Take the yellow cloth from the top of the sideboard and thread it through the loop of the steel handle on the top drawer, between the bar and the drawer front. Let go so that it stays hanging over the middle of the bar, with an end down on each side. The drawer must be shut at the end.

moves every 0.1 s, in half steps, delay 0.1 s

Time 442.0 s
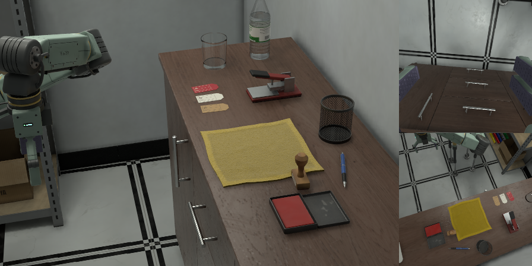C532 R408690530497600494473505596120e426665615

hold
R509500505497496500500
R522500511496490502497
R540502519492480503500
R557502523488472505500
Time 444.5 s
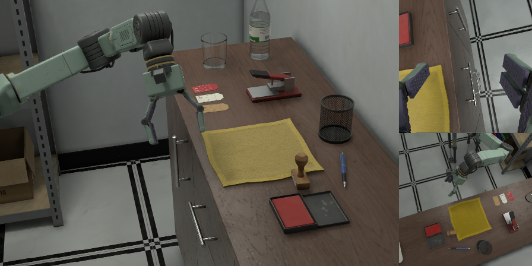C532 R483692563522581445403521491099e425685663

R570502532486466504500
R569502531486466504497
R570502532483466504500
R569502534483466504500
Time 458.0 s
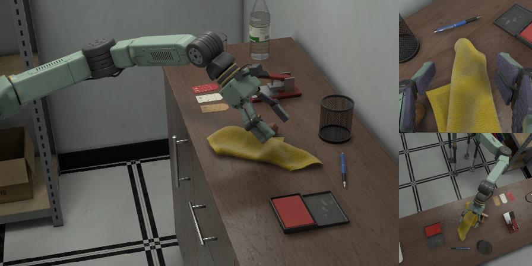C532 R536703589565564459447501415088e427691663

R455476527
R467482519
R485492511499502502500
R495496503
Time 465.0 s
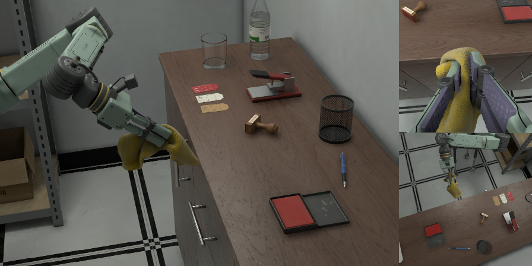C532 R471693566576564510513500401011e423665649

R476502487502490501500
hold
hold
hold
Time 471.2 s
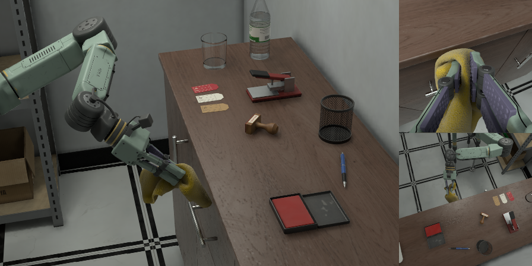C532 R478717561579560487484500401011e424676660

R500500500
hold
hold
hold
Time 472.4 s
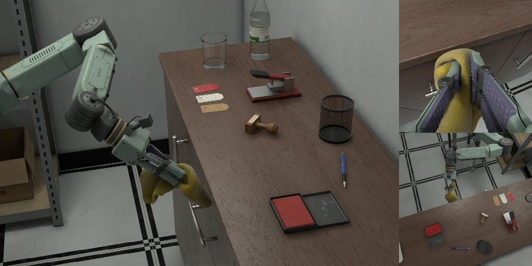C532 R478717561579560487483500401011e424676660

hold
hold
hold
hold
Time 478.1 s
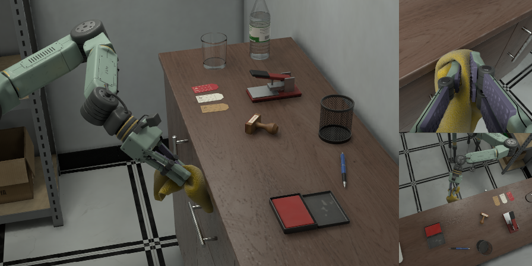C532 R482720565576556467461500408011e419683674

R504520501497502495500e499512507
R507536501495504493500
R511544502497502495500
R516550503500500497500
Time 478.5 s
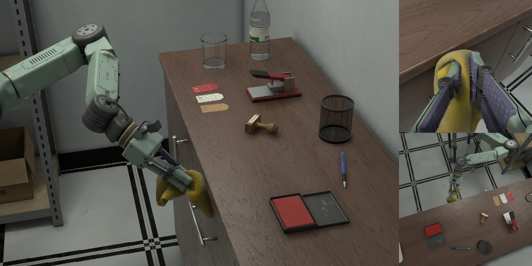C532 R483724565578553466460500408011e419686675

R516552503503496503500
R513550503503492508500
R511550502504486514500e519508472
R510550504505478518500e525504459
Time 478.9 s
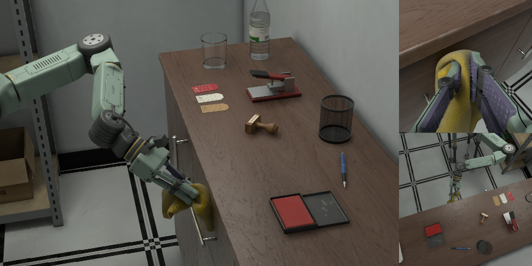C532 R486735566578555470464500407011e421692673

R509548502506474521500e529504448
R504542501504470517500e528504450
R502536501502468513500
R500530500501468511500
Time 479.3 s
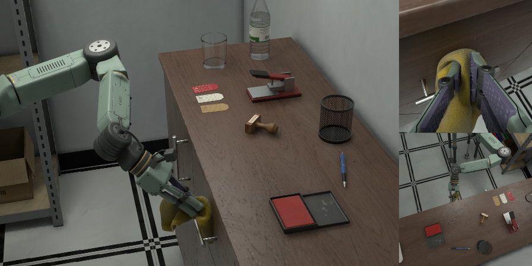C532 R488744566574565486482500402011e427694664

R500528500502472510500
R500520500502478507500
R498516499500482506500
R498508499500488503500
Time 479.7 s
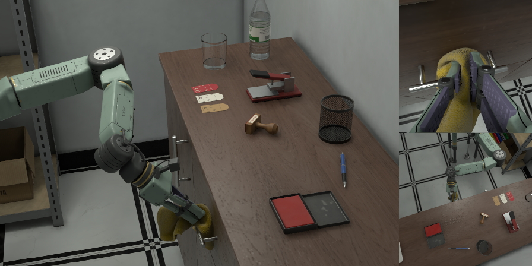C532 R488749566572570499498500400011e431696656

hold
hold
hold
R502500501500496500500
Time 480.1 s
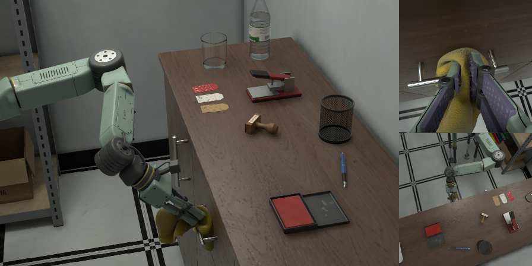C532 R487750566571571502503500400011e431696653

hold
hold
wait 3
R499502504
R498504506500500500540
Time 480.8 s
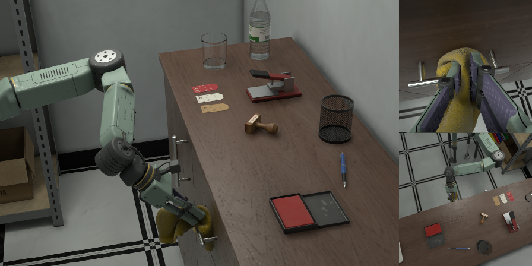C532 R488750566571571503504500400011e432696653

R499504504500500500540
R502502501500500500534
R500500500
hold
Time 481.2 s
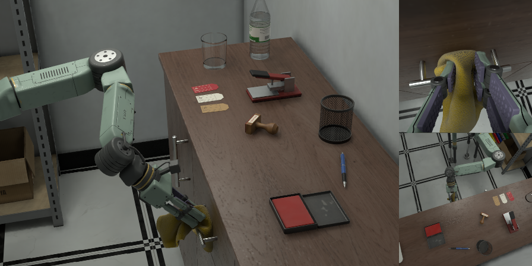C532 R487751567571571502503500400029e431696654

hold
hold
hold
R500498500500500500540
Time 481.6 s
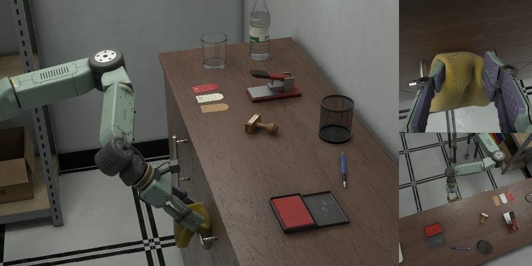C532 R487751567571571502503500400052e431696654

R491484498500500500540
R478468494500500500540
R460452491500496497540
R447442488501492496533
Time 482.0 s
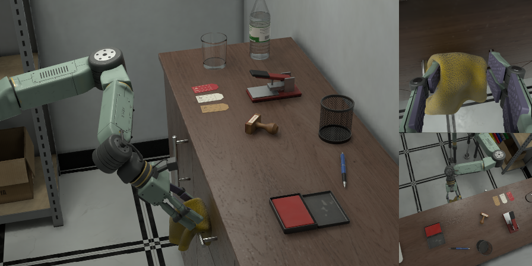C532 R485748566571571502503500400067e431695654

R437440485501488493500
R431446485501484493500
R431452485501482493500e504456450
R439456484501482493500e498438445
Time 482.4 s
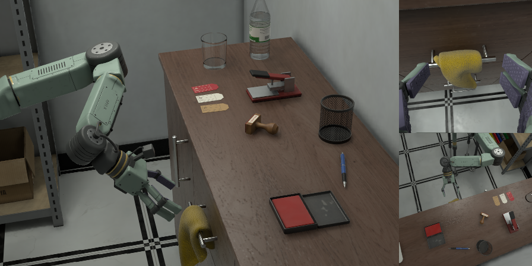C532 R473736564573568508511500401101e432688649

R452466488502484494500e495442454
R464476493501490496500
R481488497501494498500
hold
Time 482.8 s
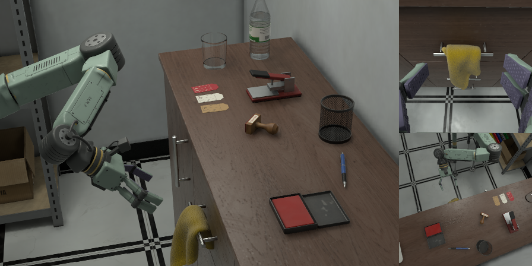C532 R463729562575564516521500402100e431678640

hold
hold
hold
hold
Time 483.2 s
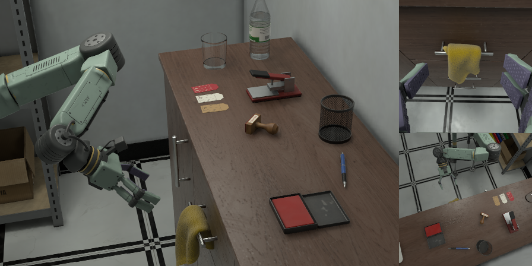C532 R462728561575564517522500402100e431678639

hold
hold
hold
hold
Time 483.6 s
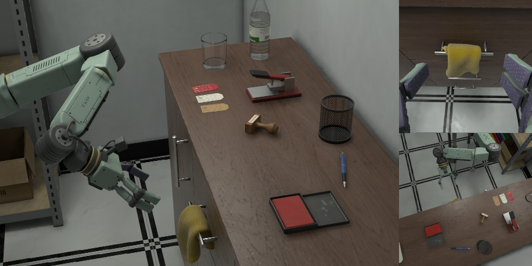C532 R462728561575564517522500402100e431678639

hold
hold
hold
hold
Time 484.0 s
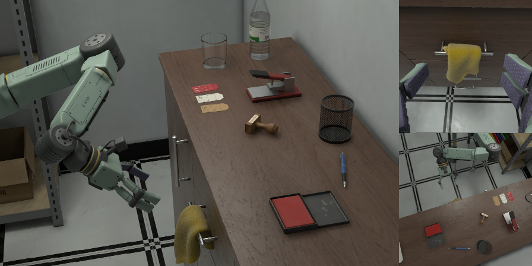C532 R462728561575564517522500402100e431678639

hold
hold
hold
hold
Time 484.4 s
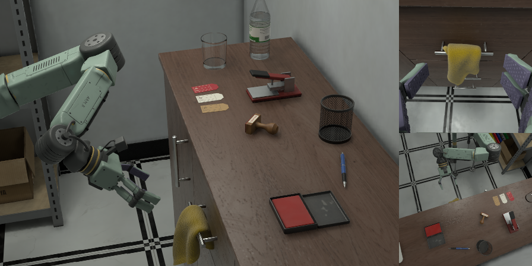C532 R462728561575564517522500402100e431678639

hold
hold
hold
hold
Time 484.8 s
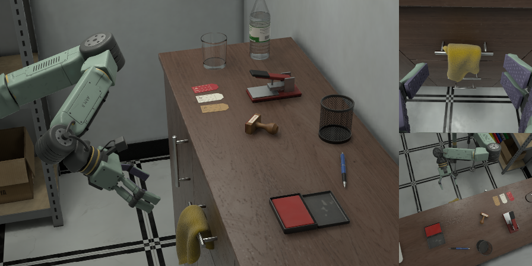C532 R462728561575564517522500402100e431678639

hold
R508480507499506502496
R517458514500512503489
R529432525499518504500
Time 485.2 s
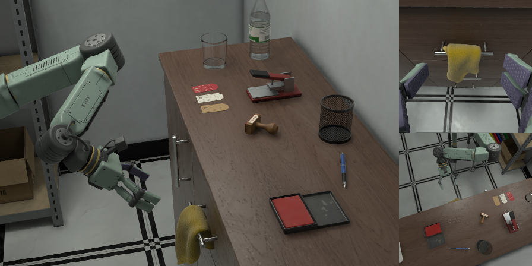C532 R462728561575564517522500402100e431678641

R538418533500524506491
R544416547499526507500
R549426559499528507500
R555446571500528506500
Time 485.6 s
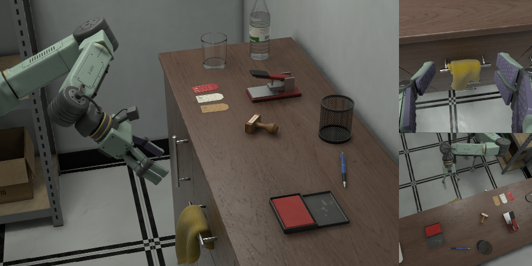C532 R468714567574567506508500400084e424673656

R559466581502526507500
R558482585502524507500
R560488589502524504500
R560490592502524504500
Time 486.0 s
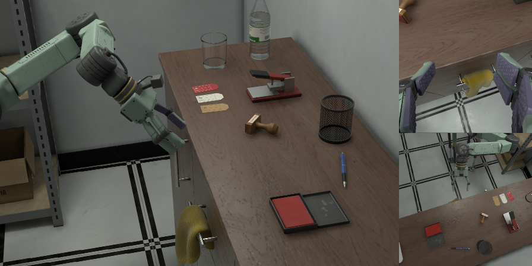C532 R481704584569572491487501401084e416678675

R559490588502522504500
R560488589502522504500
R559490591502524507500
R560490589502524507500
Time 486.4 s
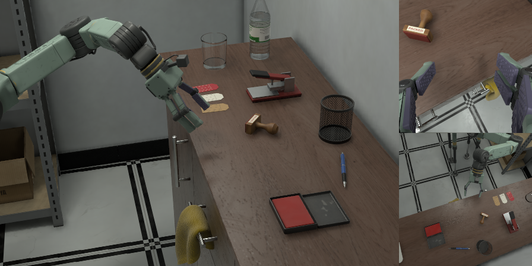C532 R494701602565574481471501404084e409686687

R561492588503524505500
R567500572503520505500
R573512553503518505500
R568524519505512507500
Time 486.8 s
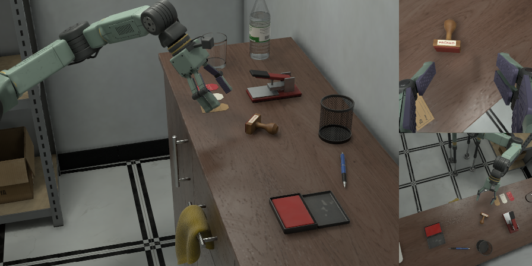C532 R507700620557577472455500411084e408690689

R562530499505506507500
R551530481503502505500
R544528477505500504500
R531522479
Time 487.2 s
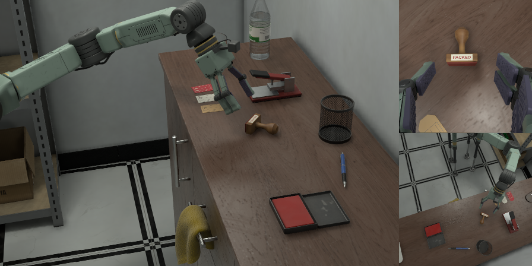C532 R520705622550581470450499414084e416691680

R523516483
R512510492502498501500
hold
R500500497500500500500
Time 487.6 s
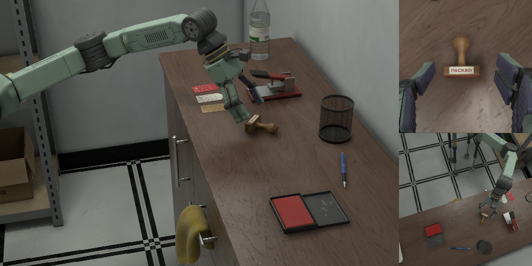C532 R525709619549582471450500413084e420692675

hold
R500502500500500500497
R500510503
R501520508498498499494
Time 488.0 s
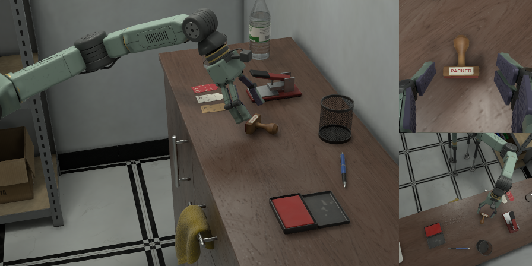C532 R525709618549582471450500413084e420692675

R501530511e498526511
R501534508
R499528504500498500500
R499518502
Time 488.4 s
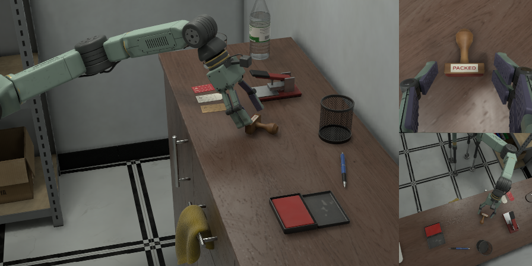C532 R525713620550582471451500413078e419696677

R500508500
R500504500500500500497
hold
R500500500500500500482
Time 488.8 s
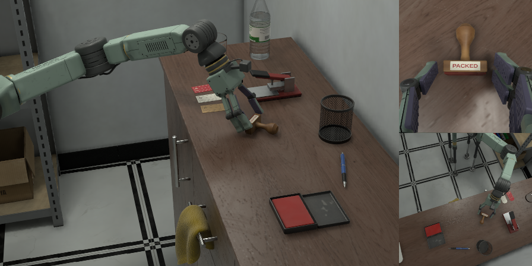C532 R525717620550582472452500412076e419697678

hold
hold
hold
hold
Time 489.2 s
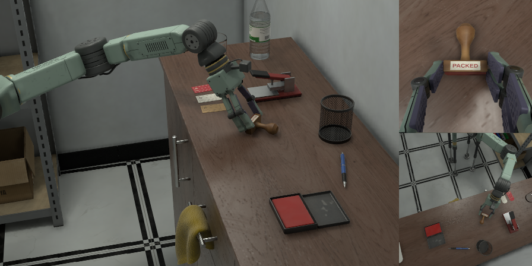C532 R525717620550582472452500412060e419697678

hold
R500500500500500500490
R500500500500500500490
R500500500500500500490
hold
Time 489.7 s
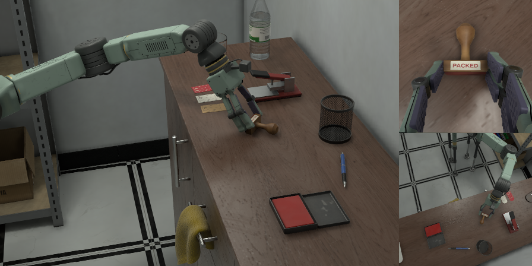C532 R525717620550582472452500412060e419697678

hold
hold
hold
hold
R500492500
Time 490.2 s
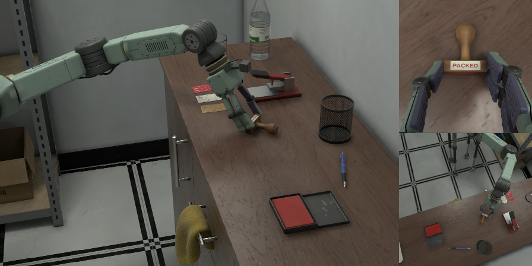C532 R525717620550582472452500412059e419697678

R497476500
R479466497500496500500
R451470492500488500500
R430482489500482500500
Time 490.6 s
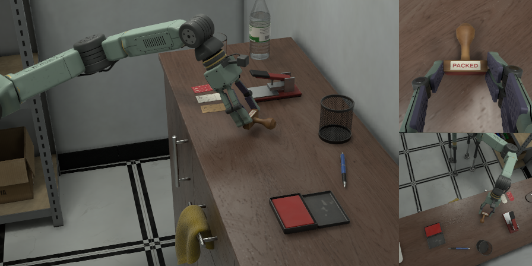C532 R522712620551582473453500412059e418695678

R417492489500480500500
R414498489500480500500
R414502489502478501500
R421508487500480503500
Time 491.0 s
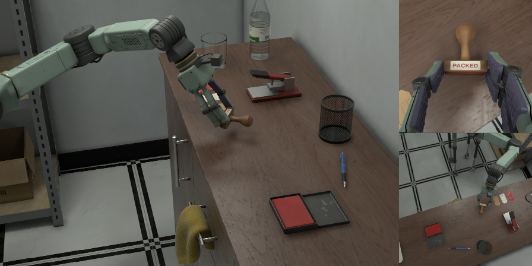C532 R506711617555581481467500406059e411692687

R430516489499482502500
R450522494499488502500
R474524496
R494520498
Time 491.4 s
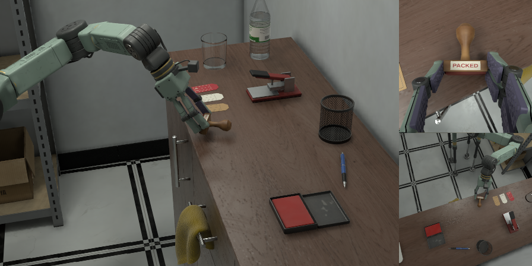C532 R493714616557581487477500403059e405690692

R500516500
R500510500
hold
hold
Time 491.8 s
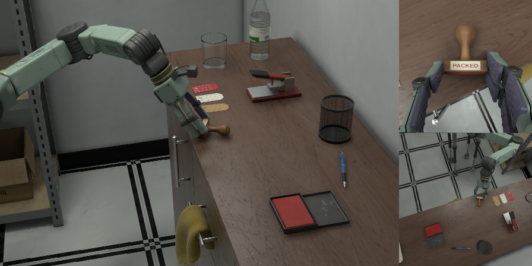C532 R493717615556582487477500403059e405692692

hold
R502500501502498501510
R502500501502498501519
hold
hold
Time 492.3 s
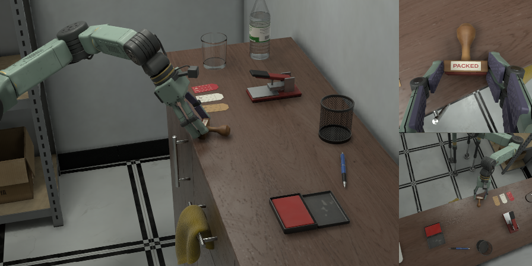C532 R493717616556582488478500402066e405691692

hold
R500498500
R500484500
R500468500499500502500e508492491
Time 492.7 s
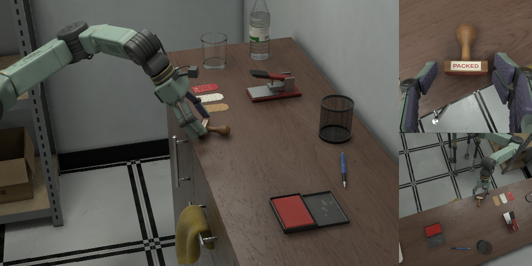C532 R493717616556582488478500402078e405691692

R507458498501500508500e518480479
R513458498504500517500
R520472496506500527500
R524492494506500532496
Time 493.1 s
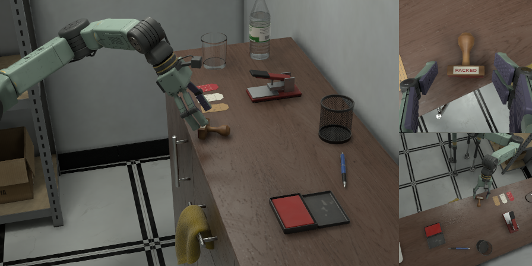C532 R494710616553584488478500402078e408687688

R528506492508500536500
R527506494509500535493
R527504494508500533500
R527504494508498533494
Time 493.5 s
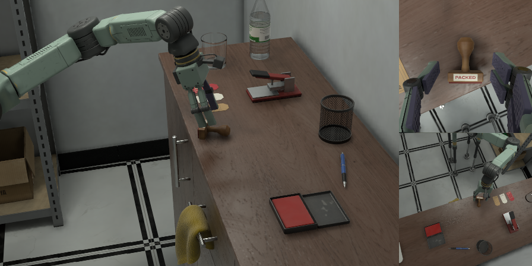C532 R499709614529596493478500403071e418681674

R528506495509498535500
R525504495508500533494
R525504495506500532500
R522506496508500528494
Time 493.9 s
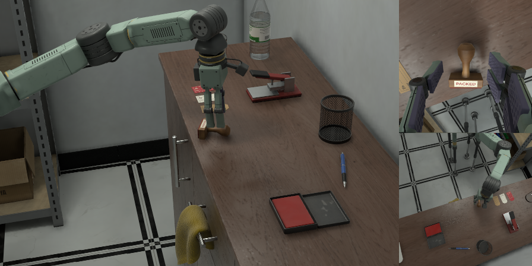C532 R504709613507600498478500402064e427678654

R520508496509500523500
R513502498505500515500
R506498500
R503496503
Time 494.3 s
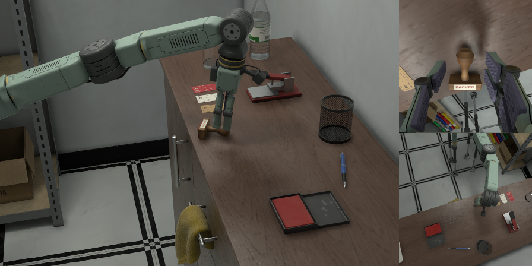C532 R508711612486599502478499403056e432678628

hold
hold
hold
hold
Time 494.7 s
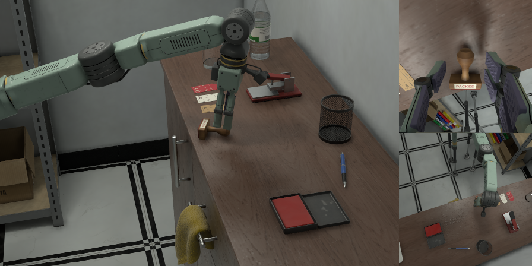C532 R508710612486599503478500403056e432678625

hold
hold
R500500503
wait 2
R501500498502500501500
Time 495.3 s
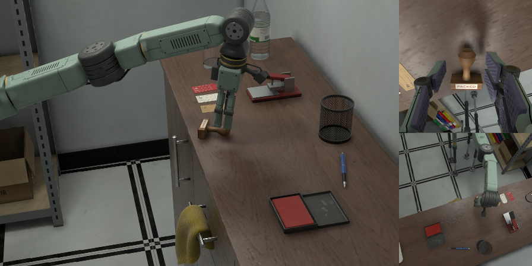C532 R509710613487599503478500402056e432678626

R501504498
R500512497e498502514
R499522502500500500496e499502544
R498530499
